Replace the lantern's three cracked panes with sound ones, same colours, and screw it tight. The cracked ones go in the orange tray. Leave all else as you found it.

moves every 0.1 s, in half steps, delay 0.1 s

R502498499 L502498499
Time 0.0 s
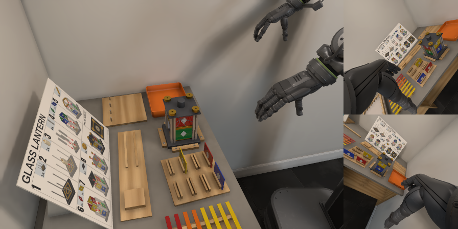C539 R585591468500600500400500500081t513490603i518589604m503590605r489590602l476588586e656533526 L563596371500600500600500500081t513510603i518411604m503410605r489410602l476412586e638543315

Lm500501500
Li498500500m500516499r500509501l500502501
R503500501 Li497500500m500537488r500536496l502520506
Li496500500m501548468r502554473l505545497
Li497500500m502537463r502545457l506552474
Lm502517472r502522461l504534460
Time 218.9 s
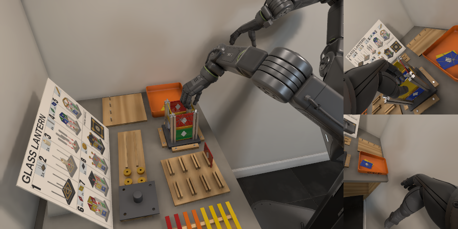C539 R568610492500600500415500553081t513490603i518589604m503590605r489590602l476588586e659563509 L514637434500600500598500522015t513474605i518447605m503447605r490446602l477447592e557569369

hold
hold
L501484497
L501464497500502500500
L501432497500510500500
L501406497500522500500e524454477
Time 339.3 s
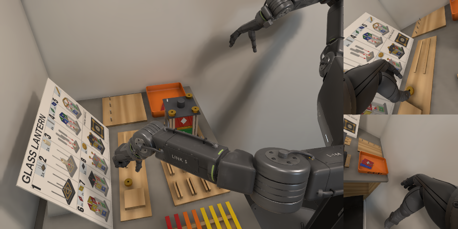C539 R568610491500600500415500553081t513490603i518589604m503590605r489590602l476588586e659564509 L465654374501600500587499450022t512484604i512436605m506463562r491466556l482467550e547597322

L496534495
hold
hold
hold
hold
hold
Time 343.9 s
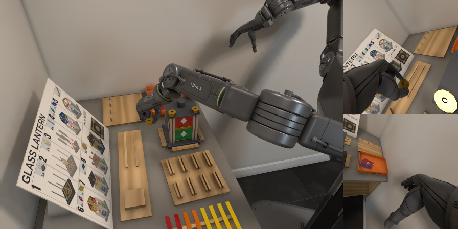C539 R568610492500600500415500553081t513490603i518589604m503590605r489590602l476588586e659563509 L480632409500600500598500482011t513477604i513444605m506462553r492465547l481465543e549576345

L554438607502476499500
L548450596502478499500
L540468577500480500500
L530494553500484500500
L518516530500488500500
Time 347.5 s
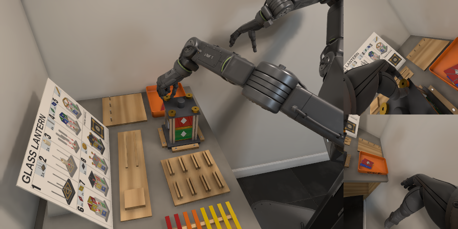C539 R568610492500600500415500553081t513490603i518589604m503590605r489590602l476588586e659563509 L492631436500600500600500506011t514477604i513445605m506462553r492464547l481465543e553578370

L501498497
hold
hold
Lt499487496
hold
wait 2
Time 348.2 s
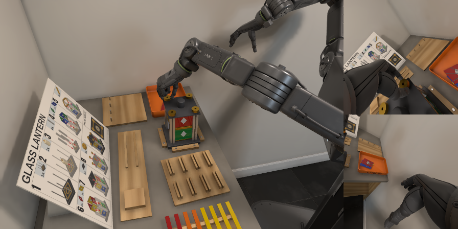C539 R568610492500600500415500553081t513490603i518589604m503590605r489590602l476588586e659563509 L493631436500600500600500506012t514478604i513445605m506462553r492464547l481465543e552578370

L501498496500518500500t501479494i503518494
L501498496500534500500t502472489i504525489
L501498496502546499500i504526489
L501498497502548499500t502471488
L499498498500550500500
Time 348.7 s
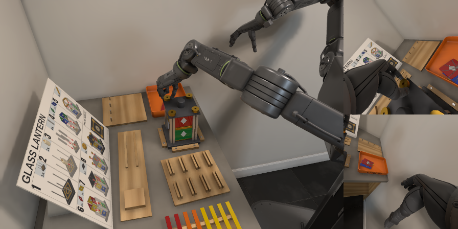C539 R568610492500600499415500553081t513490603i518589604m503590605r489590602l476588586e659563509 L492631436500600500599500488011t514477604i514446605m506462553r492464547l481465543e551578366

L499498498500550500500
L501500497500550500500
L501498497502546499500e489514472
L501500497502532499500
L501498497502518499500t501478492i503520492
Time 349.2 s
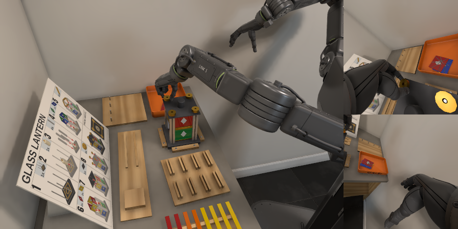C539 R568610492500600500415500553081t513490603i518589604m503590605r489590602l476588586e658563509 L492631436500600500589500454011t514477604i514446605m506462553r492464547l481465543e548581358

L501500497500508500500t500492498i501507498
L501500497500506500500t500501500i500499500
Lt500501500i499499500
L498498494
L491498480t500500499i500499500
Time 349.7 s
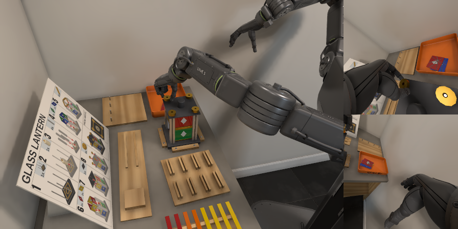C539 R568610492500600500415500553081t513490603i518589604m503590605r489590602l476588586e658563509 L492631436500600500586500448014t514479605i514444605m506462553r492464547l481465543e548582356

L486498463t500501500i500498500
L502500453
L525500460t499502500i499499500m500501503r500500501l500501502
L530498496t499501500m500500505r500503503l500501503
L524498536m500500505r500502505l501502504
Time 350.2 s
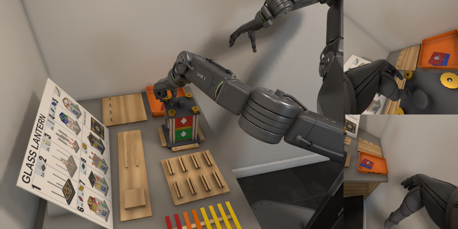C539 R568610491500600500415500553081t513490603i518589604m503590605r489590602l476588586e659563509 L493631429500600500586500448016t514481604i513442605m506463554r492464548l481465544e547581350

L533500555i500499500m500500505r500501503l500500503e507494546
L543500555m500500502r500500502l500500501
L513500559500502500500i502507499m500501503r500500502l500500501
L467498553i502511499
L449498512i501504500l500500501
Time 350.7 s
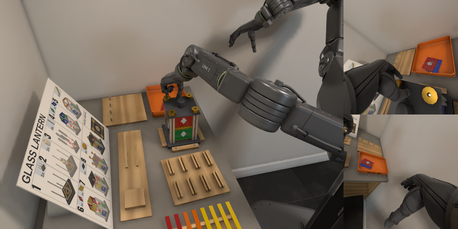C539 R568610492500600500415500553081t513490603i518589604m503590605r489590602l476588586e659564509 L497631440500600500586500448017t513481604i513440605m506463560r492466553l482466547e548580357

L460502467m500500501r500500502l500500501
L460502443i500499500
L460498442i499499500m500500501r500500502l501501502
L495498439t491497500e496490451
L538500441t491489499e505468431
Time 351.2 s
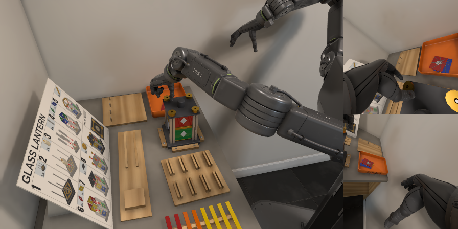C539 R569610492500600500415500553081t513490603i518589604m503590605r489590602l476588586e659563509 L488631435500600500586500448024t517489605i513441605m506463562r492466555l482467549e547584358

L553502481t496494499e508468461
L544498526t499498500
L544498551t501500500
L545498553
L510498558i502508499
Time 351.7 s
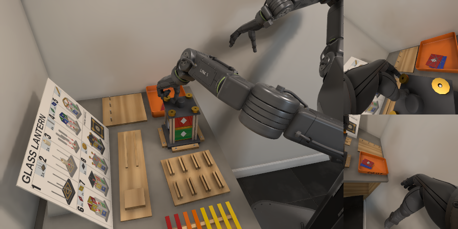C539 R568610491500600500415500553081t513490603i518589604m503590605r489590602l476588586e659564509 L495631434500600500586500449019t511479604i511432606m506464562r492466555l482467550e548580353

L464498552i502512499
L449498512i501505499
L462502468i500501500e493512492
L463502445i500499500e491504467
L460498442e493506471
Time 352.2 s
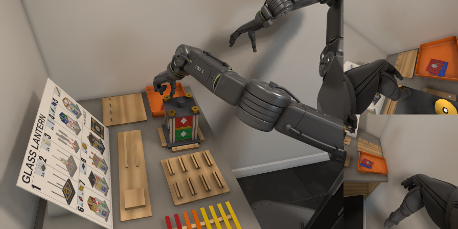C539 R568610492500600499415500553081t513490603i518589604m503590605r489590602l476588586e659563509 L491631440501600500585499448015t518481604i513442605m506464562r492466556l482467550e548584361

L492498437e496494449
L535500440e502474430
L553502481t495494499e506472460
L544498526t499498500
L544496551
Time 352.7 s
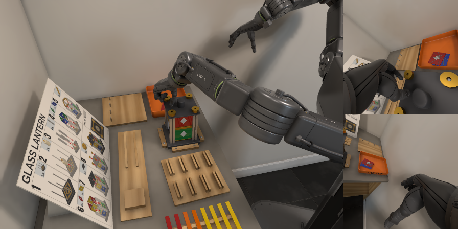C539 R568610491500600500415500553081t513490603i518589604m503590605r489590602l476588586e658563509 L493631430500600501586500448015t512480604i513441605m506464562r492466556l482467550e547581350

L545498553t501500500
L510500558i502507500
L466498551i502511499
L449498512i500504500
L460502469i500501500e495512491
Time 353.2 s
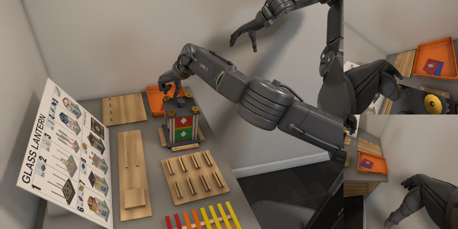C539 R569610492500600500415500553081t513490603i518589604m503590605r489590602l476588586e659563509 L494631442500600500586500448015t513480604i513441605m506464562r492466556l482467550e548582360

L463502445i500499500
L460498442i500499500
L494498437
L535500438t488491499
L552502479t495493499
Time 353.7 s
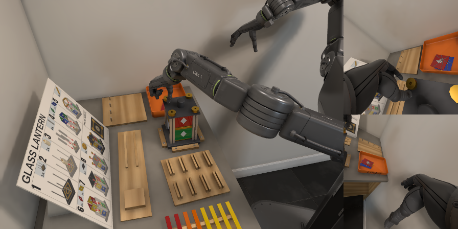C539 R568610492500600500415500553081t513490603i518589604m503590605r489590602l476588586e658563509 L489631432500600500586500448019t514483605i513441605m506464562r492466556l482467550e547584356

L544498526t499498500e508484512
L544496551
L545498555t502501500
L511500560i502508499
L464498552i502512499
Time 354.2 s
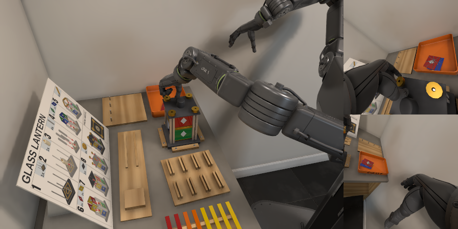C539 R568610492500600500415500553081t513490603i518589604m503590605r489590602l476588586e659564509 L497632437500600500586500448018t512479604i512435606m506464562r492466556l482467550e548580355

L449498510i500504500
L462502466
L463502445i500499500e491504467
L453498446i500499500
L455498460t491497500
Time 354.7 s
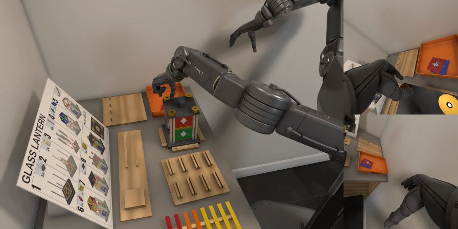C539 R568610492500600499415500553081t513490603i518589604m503590605r489590602l476588586e659563509 L490631437501600500585500448021t522486605i513442605m506464562r492466556l482467550e547584359

Lt491489500
Lt495491499
Lt499498500
hold
Lt502501500
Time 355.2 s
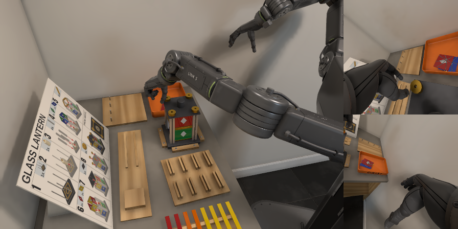C539 R568610492500600500415500553081t513490603i518589604m503590605r489590602l476588586e658563509 L484632434500600500586500448015t511480604i513441605m506464562r492466556l482467550e547585358

Lt501501500
hold
hold
hold
hold
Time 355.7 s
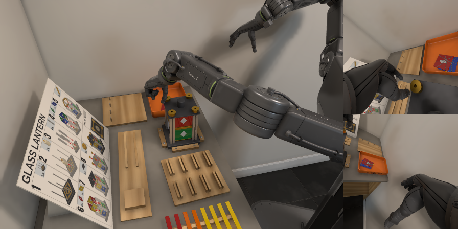C539 R568610492500600500415500553081t513490603i518589604m503590605r489590602l476588586e659563509 L485632434500600500586500448016t512481604i513441605m506464562r492466556l482467550e547585358

hold
hold
L538500475
L572500462
L570498483
L548496524e508484512
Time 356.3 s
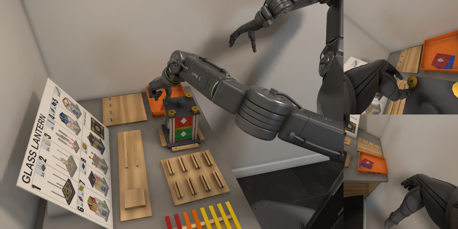C539 R568610492500600499415500553081t513490603i518589604m503590605r489590602l476588586e659563509 L489632431500600500586500448016t512481604i513441605m506463562r492466556l482467550e547583353

L540498550e507492542
L544500557e509490541
L514500561i502508499e504510558
L467498553t502502500i502511499e501534575
L449498512i501504500
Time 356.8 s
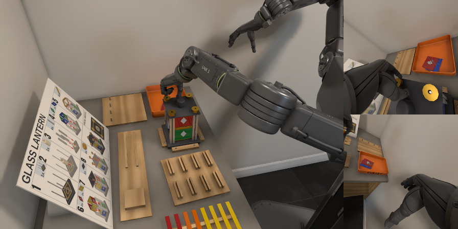C539 R568610492500600499415500553081t513490603i518589604m503590605r489590602l476588586e659564509 L498632439500600500586500448017t512480604i512438605m506464562r492466556l482467550e548580357

L460502467i500500501
L462502443i500499500
L460498442t498500500
L495498439
L538500441t491490500e502472430
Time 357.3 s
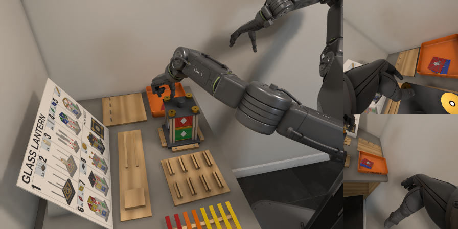C539 R569610492500600499415500553081t513490603i518589604m503590605r489590602l476588586e659563509 L489631436500600500586500448024t521489605i513442605m506463562r492466556l482467550e547584358

L553502481t496493499e507470462
L544498526t499498500e507484515
L541498550e507492540
L545498555t501501500
L513500559
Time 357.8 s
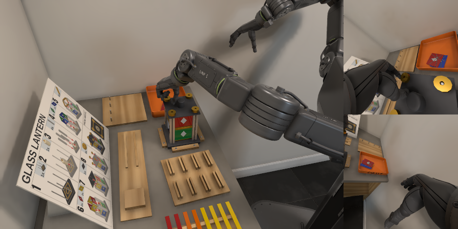C539 R568610491500600500415500553081t513490603i518589604m503590605r489590602l476588586e658564509 L495632433500600500586500449018t511479604i511434606m506463562r492466556l482467550e548580353

L467498553i502511499
L449498512i500504500
L460502467i499500500
L462502443
L460498442i500499500
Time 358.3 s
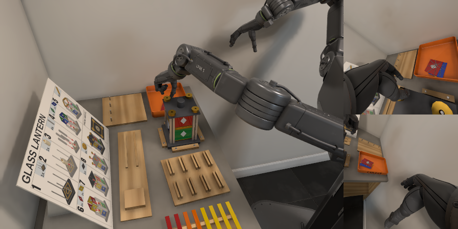C539 R568610492500600499415500553081t513490603i518589604m503590605r489590602l476588586e659563509 L491632441501600500586499448015t514481604i513442605m506464562r492466556l482467550e548584362

L495498439t491498500e496490451
L538500441t491490499e505468431
L553502481t495493499e508468461
L544498526t499498500
L541496550
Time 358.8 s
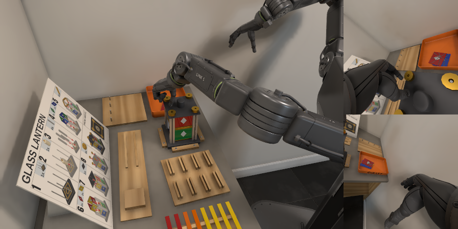C539 R567610491500600500415500553081t513490603i518589604m503590605r489590602l476588586e658563509 L492632430500600501586500448015t512480604i513441605m506463562r492466556l482467550e547581350

L545498555t501501500
L513500559t502502500i502508499
L467498553i502511499
L449498512i500504500
L460502467i500500501e493512492
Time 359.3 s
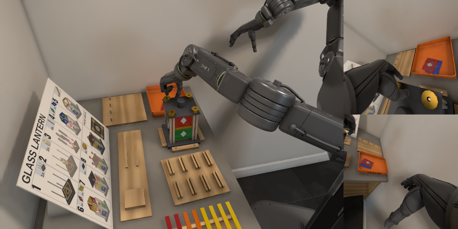C539 R569610492500600500415500553081t513490603i518589604m503590605r489590602l476588586e659564509 L496631441500600500586500448016t512480604i513441605m506464562r492466556l482467550e548582361

L462502443
L460498442i500499500
L495498439t492497500
L536500442t491490499
L553502481
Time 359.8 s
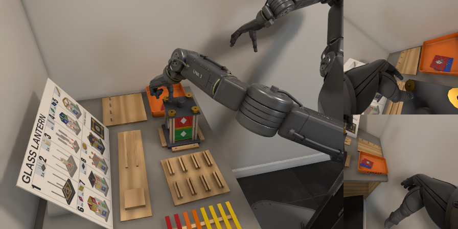C539 R569610492500600500415500553081t513490603i518589604m503590605r489590602l476588586e658563509 L488631434500600500586500448021t515486605i513441606m506463562r492466556l482467550e547584356

L544498526t500498500e507484515
L544496551t501500500
L545498555
L512500557i502507499
L466498551t501504501i502511499
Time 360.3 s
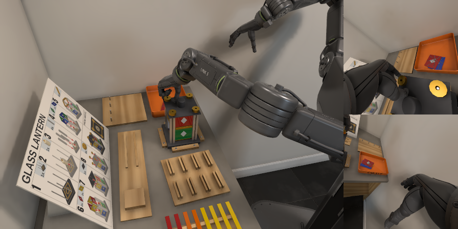C539 R567610491500600500415500553081t513490603i518589604m503590605r489590602l476588586e659564509 L496632436500600500586500449017t512478604i511432606m506463562r492466556l482467550e548580355

L449498510t500501501i500504500
L460502469i499500500
L461502445i500499500e493504466
L460498442t498499499i500499500
L494498437
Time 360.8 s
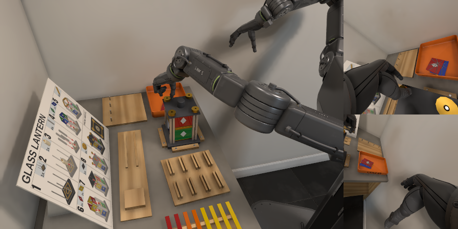C539 R568610492500600499415500553081t513490603i518589604m503590605r489590602l476588586e659563509 L491632439501600500585500448018t521483605i512442605m506463562r492466556l482467550e547584360

L537500439
L553502481t495493499
L542498526t499498500
L542496551e509490539
L545498555t501501500
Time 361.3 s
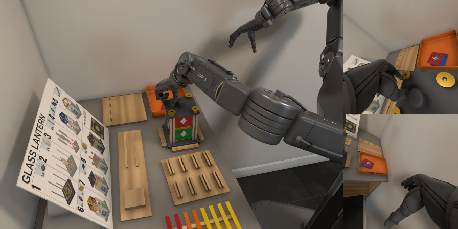C539 R568610491500600500415500553081t513490603i518589604m503590605r489590602l476588586e658564509 L494632431500600500586500449015t511480604i512440605m506463562r492466556l482467550e547581351

L514498561
L467498555i502510499
L452496514
L462502468i500501500
L462502443
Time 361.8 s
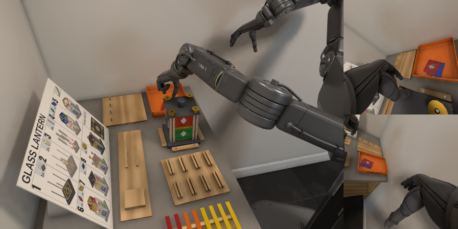C539 R569610492500600499415500553081t513490603i518589604m503590605r489590602l476588586e659564509 L493632443500600500586499448015t512480604i513442605m506463562r492466556l482467550e548584363

L455500441
L473500450t491498500e497500472
L507500462t487496500i500497500
L532500494t493495499
L540496520t499500500
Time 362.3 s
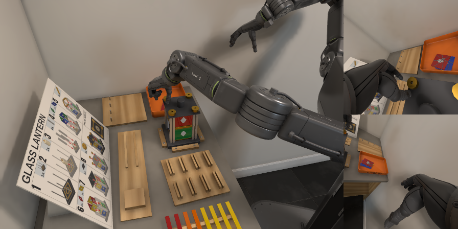C539 R568610491500600500415500553081t513490603i518589604m503590605r489590602l476588586e658563509 L488632433500600500586500448018t513483605i513441605m506463562r492466556l482467550e547584356

L531486525t501501500
L518478517t502501500
L505462503
L501448496
L501448496
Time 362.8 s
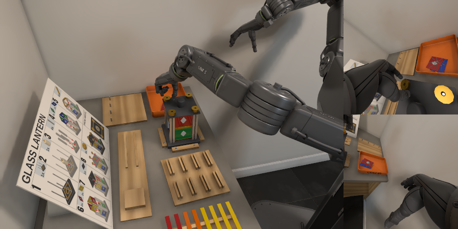C539 R568610492500600499415500553081t513490603i518589604m503590605r489590602l476588586e659564509 L493629436500600500586500448020t512483604i513438605m506463562r492466556l482467550e548581356

L501458497
L504476499
hold
hold
hold
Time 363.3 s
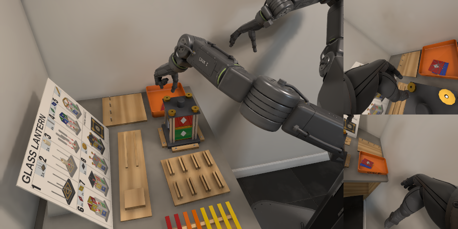C539 R568610492500600500415500553081t513490603i518589604m503590605r489590602l476588586e659564509 L493621436500600500586500448020t512483604i513438605m506463562r492466556l482467550e549579357

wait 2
Lt500503501i500496501m499500504
Lt500511501i502487501m499496519
Lt500520501i504478500m498477537
Lt500523498i506480499m499458538
Lt500518498i506485498m499457524
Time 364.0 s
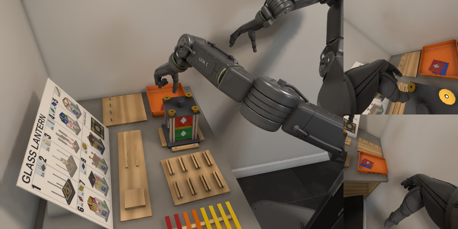C539 R568610492500600500415500553081t513490603i518589604m503590605r489590602l476588586e659564509 L493621436500600500586500448037t512493606i514426607m505460582r492466556l482467550e549579357

Lm502466507
Lm502482500
hold
Lt500498501i500503501m501504500
L501500497500494500500t500492501i500508500m500512500
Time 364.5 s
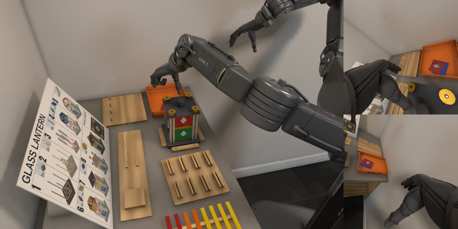C539 R568610492500600500415500553081t513490603i518589604m503590605r489590602l476588586e659564509 L493621436500600500586500448081t512510603i520413605m505411605r492466556l482467550e549579357

L501504496500486500500t500489501i500511500m500512500e506492511
L501510496500472500500t500488501i500509500m500512500
L501516497500458500500i500510500m500512500
L503522497500448500500i500512500m500512500
L503524497501444502500t500497498m500505500
